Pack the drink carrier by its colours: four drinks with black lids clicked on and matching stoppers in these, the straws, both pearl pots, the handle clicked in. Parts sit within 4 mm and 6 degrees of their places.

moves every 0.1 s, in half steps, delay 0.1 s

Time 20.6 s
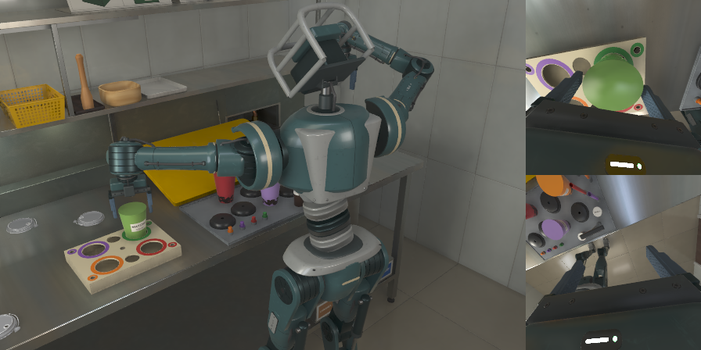C525 R568616684500600500587500549110e629593654 L387693597500600499596501527104e410614530

L506458502
L515466509
L533470518
L554472530500500500506
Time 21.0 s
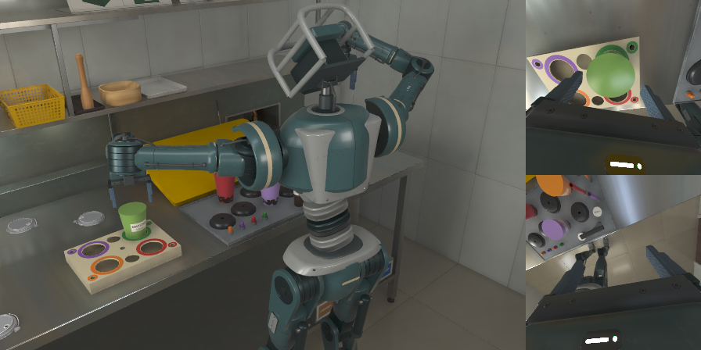C525 R568616684500600500587500549110e629593654 L389684598500600499596501527104e410612528

L571478541e498484526
L583484548e499478536
L589490551
L589494551
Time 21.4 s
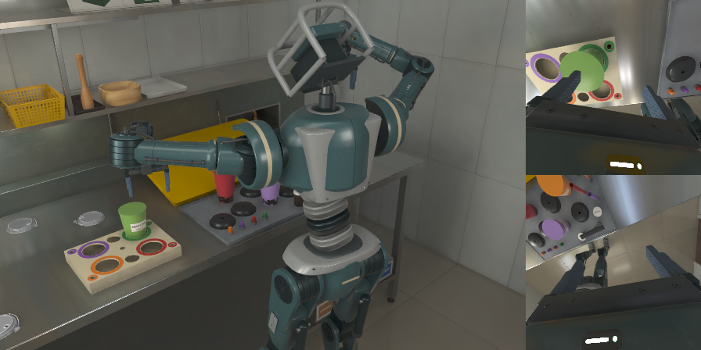C525 R568616684500600500587500549110e629593654 L404679607499600499596501527110e410609533

L590494553
L591498551
L591498551e509482565
L591500551e515482573
